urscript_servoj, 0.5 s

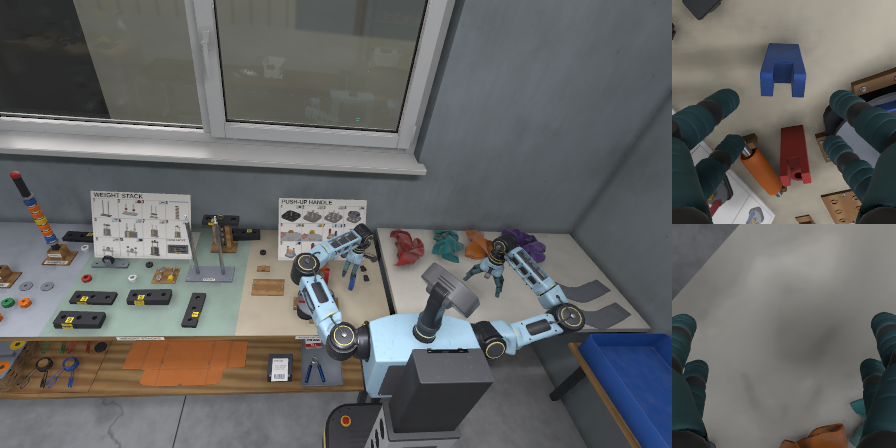R joints -21 99 43 113 -73 106 161, 378 -382 207, -1 0 -100, 65 76 -1, 112, tips 19 -66 131, 19 66 131, -19 66 131, -19 -66 131. L joints 102 30 -99 86 -84 91 -148, 526 138 114, 4 10 -99, -92 39 0, 59, tips 18 38 131, 19 -37 131, -19 -37 132, -19 38 131. Torso joints 539. Base. Camera -508 393 1236, 76 -12 -64, -7 -99 10
servoj([-0.3734, 1.7303, 0.7492, 1.9732, -1.2801, 1.8509, 2.8023]) # right
rq_move(0) # right
set_thumb([0.019, -0.066, 0.131]) # right
set_index([0.019, 0.066, 0.131]) # right
set_middle([-0.019, 0.066, 0.131]) # right
set_ring([-0.019, -0.066, 0.131]) # right
servoj([1.7879, 0.5265, -1.7219, 1.4977, -1.4737, 1.5957, -2.5853]) # left
rq_move(121) # left
set_thumb([0.018, 0.038, 0.131]) # left
set_index([0.019, -0.037, 0.131]) # left
set_middle([-0.019, -0.037, 0.132]) # left
set_ring([-0.019, 0.038, 0.131]) # left
set_torso([0.539])
set_base([0.000, 0.000, 0.0000])

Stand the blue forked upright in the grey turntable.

servoj([1.7446, 0.5207, -1.7426, 1.4979, -1.5071, 1.5508, -2.6019]) # left
rq_move(155) # left
set_thumb([0.018, 0.029, 0.131]) # left
set_index([0.019, -0.029, 0.131]) # left
set_middle([-0.019, -0.030, 0.132]) # left
set_ring([-0.019, 0.030, 0.131]) # left
set_base([0.000, 0.000, -0.0002])
